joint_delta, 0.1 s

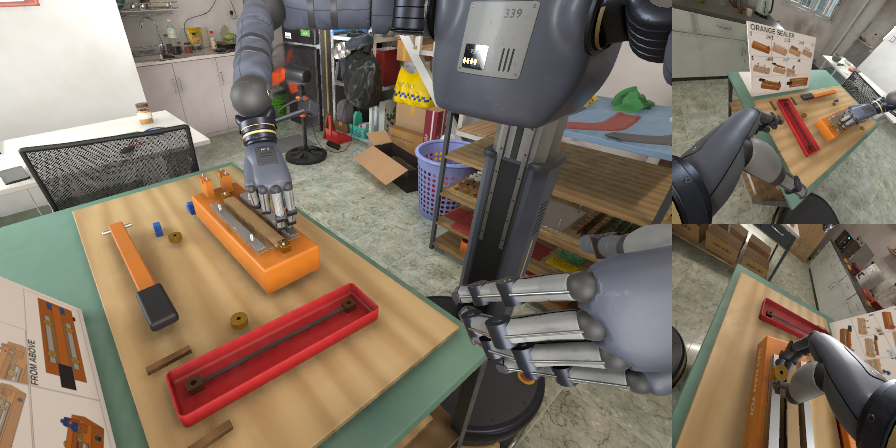R joints 94 49 -117 105 100 -31 -22, 498 -133 97, 0 0 -100, 36 93 0, 18, tips 14 30 124, 24 64 125, 6 62 125, -10 41 57, -22 41 52. L joints 34 50 -7 86 101 -89 20, 517 297 255, -36 -74 -57, -93 31 18, 96, tips 15 12 123, 21 -106 124, 4 -106 125, -13 -107 122, -28 -104 102. Torso joints 731. Base. Camera 766 371 441, -51 -67 -54, -78 63 -3

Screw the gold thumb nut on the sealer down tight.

R564485415545327560784485t503508498i499495498m500497499r499501499l500501499 L502500500500501499501500 T498 B500500500
